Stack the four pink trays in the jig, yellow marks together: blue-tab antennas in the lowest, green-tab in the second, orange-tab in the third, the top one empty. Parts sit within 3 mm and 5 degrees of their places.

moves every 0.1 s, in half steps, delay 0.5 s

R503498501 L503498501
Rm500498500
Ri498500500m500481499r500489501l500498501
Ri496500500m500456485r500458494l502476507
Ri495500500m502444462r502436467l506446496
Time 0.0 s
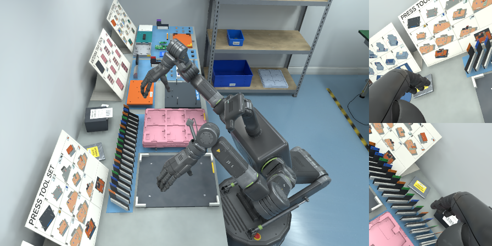C542 R477704525500600500408500461096t515488623i521606624m504606625r487607622l472604602e516711586 L501713410500600500592500539096t515512623i521394624m504394625r487393622l472396602e581708386

Rm502457456r503447447l507438468
Ri498500500m502481467r502475452l504461454
Rl501488464
Rm500499493l501500483
Rm500500496l501500495
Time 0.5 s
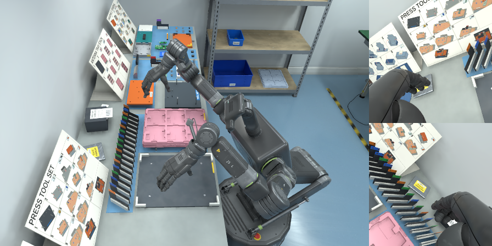C542 R477704525500600500408500461087t515488623i518605624m504574618r487579621l473591608e516712586 L501713410500600500592500539096t515512623i521394624m504394625r487393622l472396602e580708386

R504492500r500500499l501499497 L504492500
R507482500l500500498e497492495 L507482500e491500501
R508470502499500503500e497482495 L508470502499500503500e489494502
R508462502e502470499 L507460503e494480506
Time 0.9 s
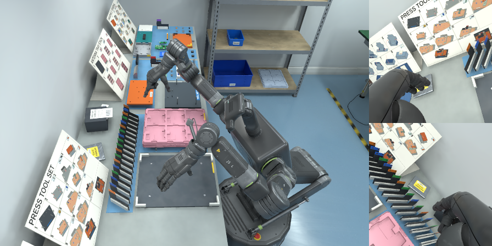C542 R477704525500600500408500461072t515488623i516605624m506544578r490540568l478539564e516712586 L501713410500600500592500539096t515512623i521394624m504394625r487393622l472396602e580708386

R507456500e506460499 L507456503e496470509
R506448499e510452497 L505448501e497464514
R504444500e509450492 L504446500e494462517
R502446499e509452495 L501448497e496462516
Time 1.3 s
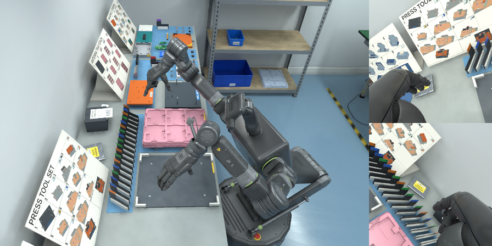C542 R478701525500600500408500461072t515488623i516605624m506544575r490540566l478539560e516711585 L501711410500600500592500539096t515512623i521394624m504394625r487393622l472396602e580708386

R502452499e511454498 L502452499498500501500e500460516
R502454499499500503500e512454500 L503454501e504460514
R502458499e510458501 L503458501e504464511
R502454499e511454498 L502456499e502460515
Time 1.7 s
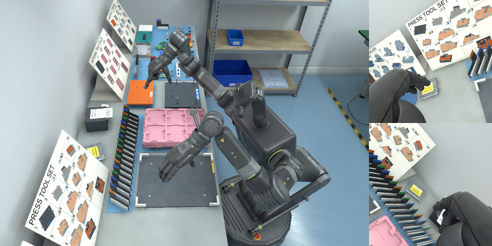C542 R479691525499600500408499461072t515488623i516605624m506544575r490540566l478539560e517702585 L502700411499600500592501539096t515512623i521394624m504394625r487393622l472396602e580701388

R502456499500500500500e511454498 L502456499e504460514
R502458499e511454498 L502456499e504460514
R502456499e511454498 L502456499e502460515
R502458499e511454498 L502458499e504462514
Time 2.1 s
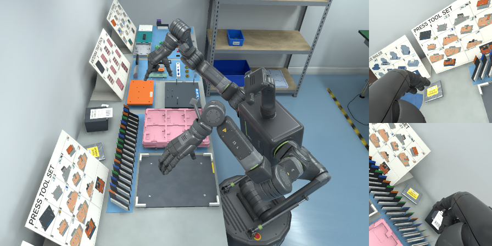C542 R479681525499600499408498461072t515488623i516605624m506544575r490540566l478539560e520691585 L503690411499600499592501539096t515512623i521394624m504394625r487393622l472396602e580692391

R502458499e510456497 L500460500e502462515
R502460499e510458497 L501462497e501466513
R502460499500500500500e510460497 L502462499e501466513
R502464499e507462496 L502464499e501468513
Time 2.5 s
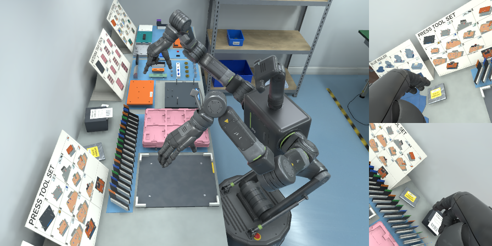C542 R479671525499600499408499461072t515488623i516605624m506544575r490540566l478539560e522681585 L502681411499600499592501539096t515512623i521394624m504394625r487393622l472396602e581683394

R502464499e505464497 L502466499e500468512
R502464499500500500500e506462499 L502464499502500499500e500466512
R501456497e507454496 L500458500e500462516
R499456498e509452495 L500456500e499460517
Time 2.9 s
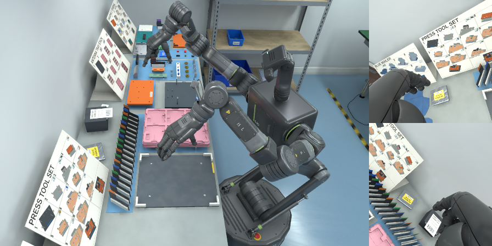C542 R479663525499600499408499461072t515488623i516605624m506544575r490540566l478539560e525672584 L502672411499600499592501539096t515512623i521394624m504394625r487393622l472396602e581675397

R499458498e506456494 L501458497e498464515
R502460499500500500500e506460494 L501462497e497468514
R501462497e504462495 L499464498e497470514
R501470497e503466498 L501472497e496476509
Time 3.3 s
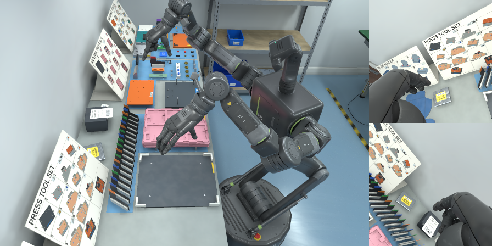C542 R478655525499600500408499461072t515488623i516605624m506544575r490540566l478539560e527664584 L502665411500600500592500539096t515512623i521394624m504394625r487393622l472396602e582668400

R502478499500500500500e501472502 L502478499500500500500e496482505
R502488499 L502488499e494496506
R502494499500500500500 Le491500505
L502502499
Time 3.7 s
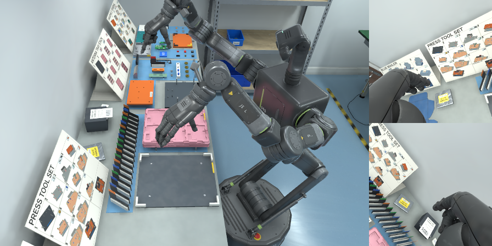C542 R478647525500600500408500461072t515488623i516605624m506544575r490540566l478539560e528654583 L501656411500600500592500538096t515512623i521394624m504394625r487393622l472396602e582660403

L504494500500500500500
hold
L504494500
B500500502
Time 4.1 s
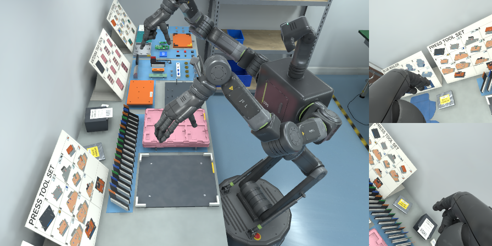C542 R477643525500600500408500461072t515488623i516605624m506544575r490540566l478539560e529648583 L501653410500600500592500538096t515512623i521394624m504394625r487393622l472396602e581656405

B500501511
B501502524
B502503538
B502504549
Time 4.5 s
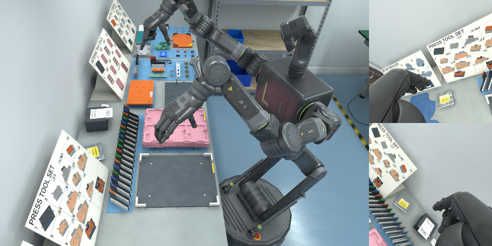C542 R477643524500600500408500461072t515488623i516605624m506544575r490540566l478539560e529648583 L501653410500600500592500539096t515512623i521394624m504394625r487393622l472396602e580657405

B503505560
B503505567
B503506571
B503506576
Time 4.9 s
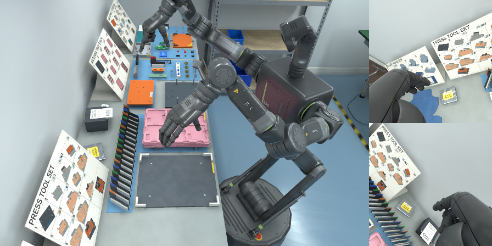C542 R476643517500600500410500457072t515488623i516605624m506544575r490540566l478539560e526648580 L505653404500600500590500543096t515512623i521394624m504394625r487393622l472396602e584656403

B503506574
B503506572
B503505567
B502505561
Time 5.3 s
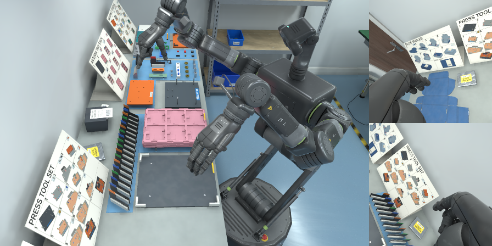C542 R477643487500600500419500441072t515488623i516605624m506544575r490540566l478539560e515648559 L526653381500600500581500559096t515512623i521394624m504394625r487393622l472396602e602656395

B502504550
B502503539
L502498503 B501502527
B500501513
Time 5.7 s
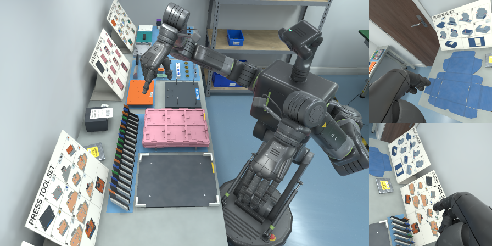C542 R485643452500600500434500425072t515488623i516605624m506544575r490540566l478539560e506648531 L556653360500600500566500575096t515512623i521394624m504394625r487393622l472396602e627656390

hold
hold
hold
hold
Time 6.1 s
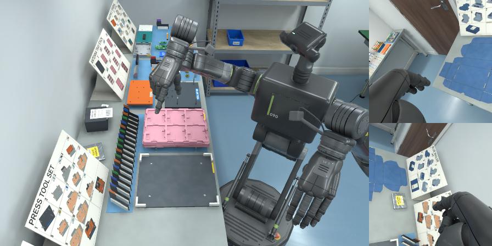C542 R494643431500600500446500416072t515488623i516605624m506544575r490540566l478539560e504648510 L578653349500600500555500584096t515512623i521394624m504394625r487393622l472396602e645656390

hold
hold
hold
hold
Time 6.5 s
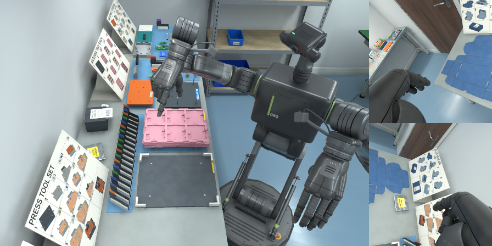C542 R495643430500600500447500415072t515488623i516605624m506544575r490540566l478539560e503648507 L580653349500600500554500584096t515512623i521394624m504394625r487393622l472396602e648657390

hold
R506498499498500497500
R512500493494500494500
R516502488491498489500
R521502485488498484500e495506508
R529502483485498479500e496504512
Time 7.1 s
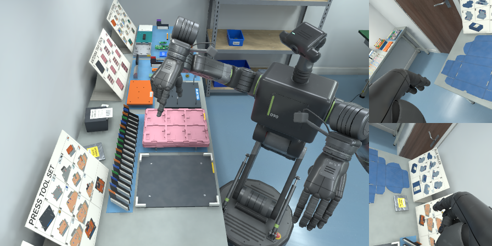C542 R495643429500600500447500415072t515488623i516605624m506544575r490540566l478539560e503648507 L580653349500600500554500584096t515512623i521394624m504394625r487393622l472396602e648657390

R537500480482498474500e494508513
R540500478480498467500e492514510
R547496477478498460500e490516511
R552492478477498453500e489518513
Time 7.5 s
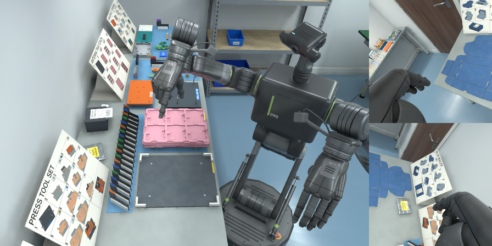C542 R497644428505600496447499415072t515488623i516605624m506544575r490540566l478539560e503649507 L580653349500600500554500584096t515512623i521394624m504394625r487393622l472396602e648656390

R558482479477500446500e491516520
R560476483479500438500e491518520
R558468488479502431500e489522521
R557458494482504422500e488526523
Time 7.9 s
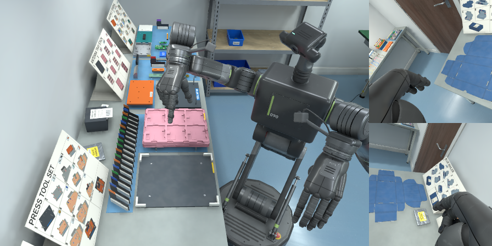C542 R504644423524596484448499415072t515488623i516605624m506544575r490540566l478539560e502651510 L580653349500600500554500584096t515512623i521394624m504394625r487393622l472396602e648656390

R549446501484504414500e488524523
R541436506488502407500e489526525
R527430510493502399500e490526527
R511426514498500396500e492524530
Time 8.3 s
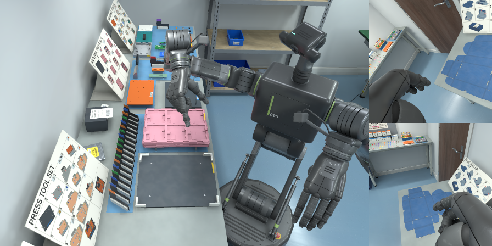C542 R517641417558576470449505414072t515488623i516605624m506544575r490540566l478539560e500654513 L580653349500600500554500584096t515512623i521394624m504394625r487393622l472396602e648657390

R493424520501498392500e493522532
R478426522503496393500e494524529
R463434524507494391500e494528525
R447442525510492389500e496524528
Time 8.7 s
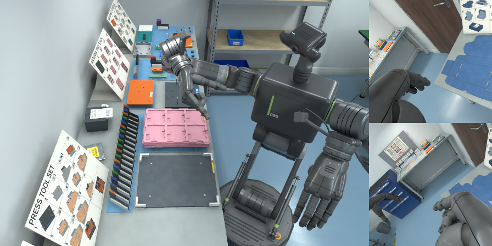C542 R529628416589524462456525414072t515488623i516605624m506544575r490540566l478539560e497660519 L580653349500600500554500584096t515512623i521394624m504394625r487393622l472396602e648656390

R433458521513490390500e498520532
R424476517516490390500e499520533
R419494516517490392500e500518531
R415514514518492394500e501518532
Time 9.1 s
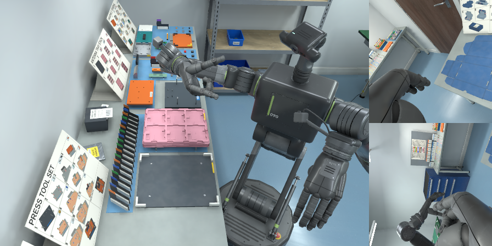C542 R527610420580454462488549414072t515488623i516605624m506544575r490540566l478539560e496664525 L580653349500600500554500584096t515512623i521394624m504394625r487393622l472396602e648656390

R418534512518492398500e502516531
R424552509520492402500
R431572506524492400500
R446584507524492404500
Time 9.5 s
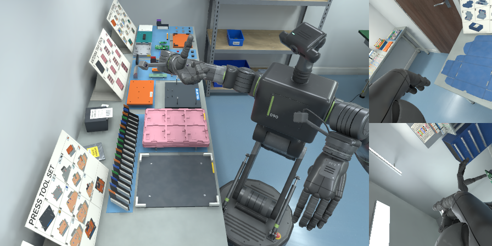C542 R510599424524412458536548420072t515488623i516605624m506544575r490540566l478539560e495669532 L580653349500600500554500584096t515512623i521394624m504394625r487393622l472396602e648657390

R463596508526492407500
R476606510529494408500
R489614516531496412500
R497624523534498412500
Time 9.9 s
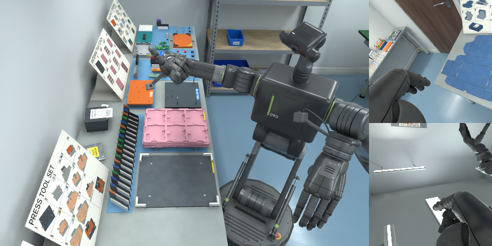C542 R489607426460426445567517428072t515488623i516605624m506544575r490540566l478539560e496672539 L580653349500600500554500584096t515512623i521394624m504394625r487393622l472396602e648657390

R503638533538502412500
R511642545543508416500
R516640558546512421500
R522626564544514429500
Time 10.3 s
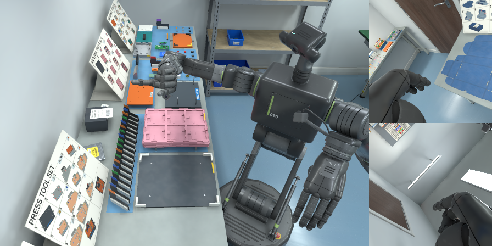C542 R478630427429481433570480431072t515488623i516605624m506544575r490540566l478539560e497675547 L579653349500600500554500584096t515512623i521394624m504394625r487393622l472396602e648657390

R527610568542514438500
R532598569539514444500
R535582566536512451500
R536566560533512457500
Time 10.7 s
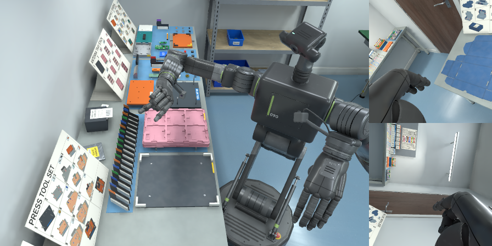C542 R478663434436545438548461422072t515488623i516605624m506544575r490540566l478539560e499678554 L580653349500600500554500584096t515512623i521394624m504394625r487393622l472396602e648657390

R536554556531510463500
R533542550525508468500
R530532543521506473500
R525524534516506481500
